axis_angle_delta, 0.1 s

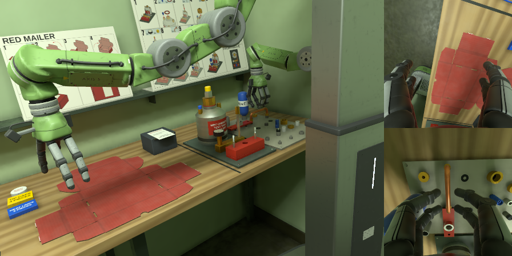R 513 -128 86, 0 0 -100, -98 -19 0, 24, tips 18 -20 146, 18 20 147, -18 20 146, -18 -20 146. L 73 763 179, 0 0 -100, 92 40 0, 126, tips 18 74 147, 18 -74 147, -18 -74 147, -18 74 147. Base. Camera -633 701 458, 88 -35 -31, -41 -91 -12

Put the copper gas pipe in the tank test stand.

right position: 0.0 0.0 0.0; rotation: -0.32 -0.85 0.42 0.4; gripper: 2.4; thumb: 0.0 0.0 0.0; index: 0.0 0.0 0.0; middle: 0.0 0.0 0.0; ring: 0.0 0.0 0.0
left position: 0.0 0.0 0.0; rotation: 0.46 -0.88 0.04 0.1
base: 0.0 0.0 0.0
